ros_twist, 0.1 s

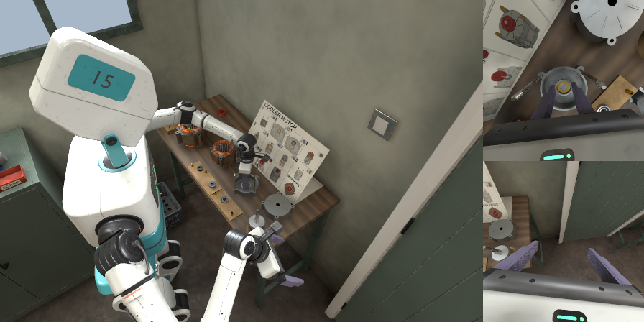R 489 -297 1021, 61 3 -79, 4 -100 0, 128. L 505 189 809, 1 0 -100, -43 -90 0, 42. Camera 243 -632 1891, 19 65 -73, 96 -28 0

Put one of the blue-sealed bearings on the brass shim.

right_twist: {linear: {x: 0.000, y: 0.000, z: 0.000}, angular: {x: 0.00, y: 0.00, z: 0.00}}
right_gripper: {position: 0.128}
left_twist: {linear: {x: -0.002, y: 0.000, z: 0.121}, angular: {x: 0.00, y: 0.01, z: -0.18}}
left_gripper: {position: 0.048}
